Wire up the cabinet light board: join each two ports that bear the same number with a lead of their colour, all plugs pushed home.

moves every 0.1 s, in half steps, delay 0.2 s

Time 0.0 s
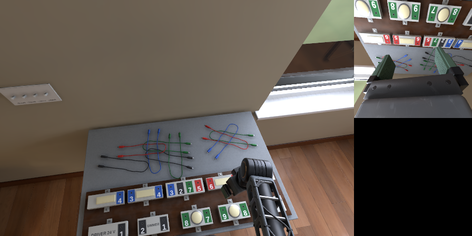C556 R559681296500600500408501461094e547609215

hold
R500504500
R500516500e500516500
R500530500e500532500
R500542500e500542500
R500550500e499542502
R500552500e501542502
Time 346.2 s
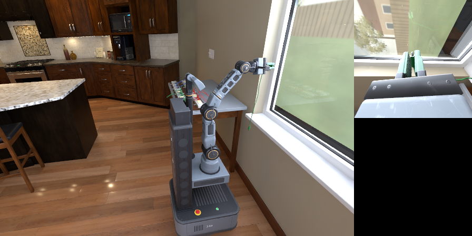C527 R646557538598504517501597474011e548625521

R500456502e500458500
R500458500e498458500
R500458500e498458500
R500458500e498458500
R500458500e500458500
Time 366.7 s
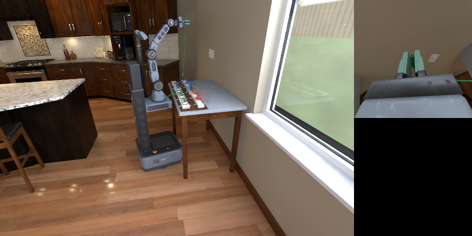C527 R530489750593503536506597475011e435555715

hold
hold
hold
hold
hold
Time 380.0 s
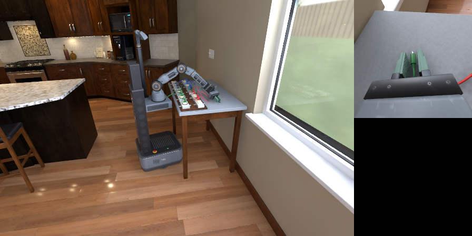C527 R599664670545547424414500449022e509590713

hold
hold
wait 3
R501498498
R501488498
R500470500502502496500
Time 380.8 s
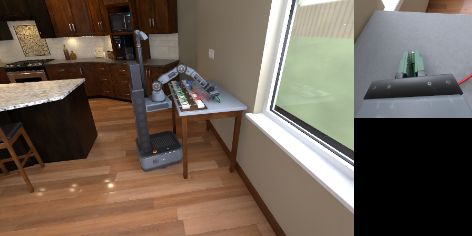C527 R599664670545547424414500449011e509590713

R499454502504506491500
R497440505512514479500
R494428508520522467500
R488422512525528456500
R480420515530534450500
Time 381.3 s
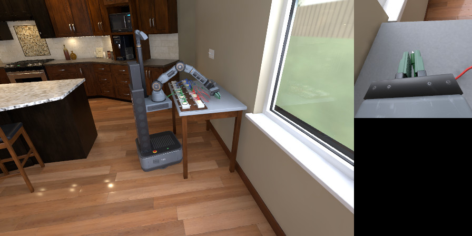C527 R598653670544547424411514457011e506586713

R469422519532536449500
R459424523534538450500
R450430527534538450500
R442436530534538450500
R435440536537538449500
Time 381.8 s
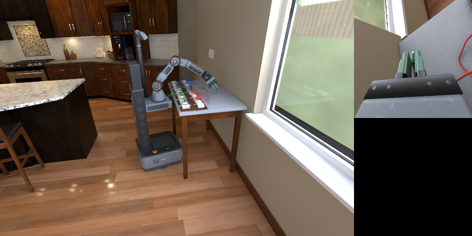C527 R590632676542549424422562497011e494573716

R433446540538536451500
R428452546539536454500
R425458551540538452500
R423466557542538453500
R420472562543538456500
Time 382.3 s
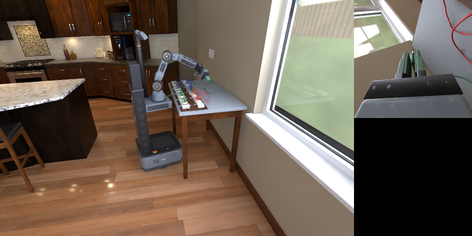C527 R571617687541556428465583544011e474561719

R420480569543538458500
R418490577547536460500
R417500583548536463500
R415508588550538464500
R417518594552538469500
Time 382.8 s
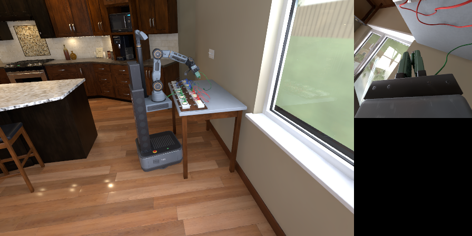C527 R549611706544566439519559578011e451555719

R416528596553538476500
R418538596550540483500
R418546596546542491500
R418556592538544498500
R419566584531546504500
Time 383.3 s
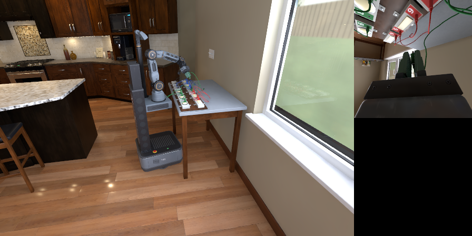C527 R526618731543580458559510580011e435555713

R423576572523548508500
R427580559515548511500
R444576540507538510500
R462566524501526507500
R480546510500514504500
